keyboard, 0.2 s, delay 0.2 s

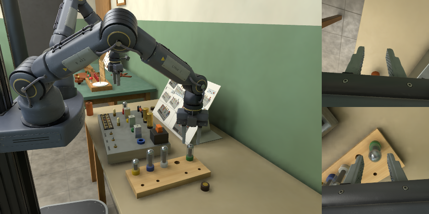R 117 433 788, 0 100 0, 99 0 -16, 42. L -270 376 1408, 0 100 0, 58 0 -81, 39. Base. Camera 538, 0 35 94, 100 -1 0

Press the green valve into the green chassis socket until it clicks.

R> f19 s1
